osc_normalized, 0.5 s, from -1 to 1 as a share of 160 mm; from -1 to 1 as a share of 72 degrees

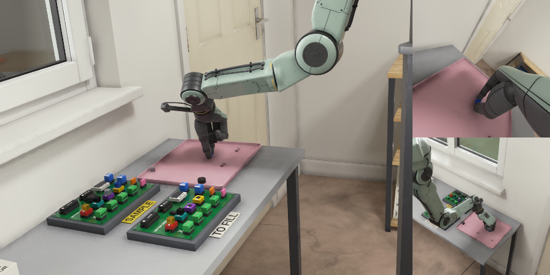R 560 109 24, 2 -3 -100, 53 -85 3, 1, tips 19 40 149, 22 69 151, 8 52 89, -13 48 80. Camera -623 1045 576, 75 -58 -32, -64 -77 -9

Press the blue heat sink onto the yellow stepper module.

[-0.411, 0.410, 0.265, 0.001, 0.000, 0.289, 1.00, 0.002, 0.044, -0.011, 0.003, -0.045, -0.013, -0.002, -0.001, -0.045, 0.000, 0.000, -0.033]
